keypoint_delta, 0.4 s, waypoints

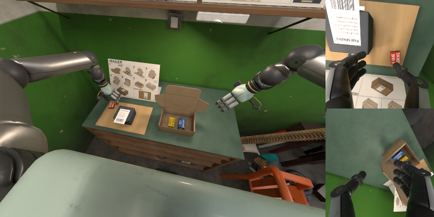R 343 474 371, -29 94 16, -80 -15 -59, 65, tips 0 -42 145, 23 41 147, 0 41 147, -23 41 147. L -360 603 504, 4 100 -1, -98 4 19, 64, tips 0 41 145, 23 -40 147, 0 -41 147, -23 -41 147. Base. Head 11 54. Camera 1532, 0 81 58, 100 0 0

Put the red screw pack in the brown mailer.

R500500500504501503497499498t500500500i500500500m500500500r500501500 L438501533507499487494500521t500494500i500504500m500504500r500504500 B500500500
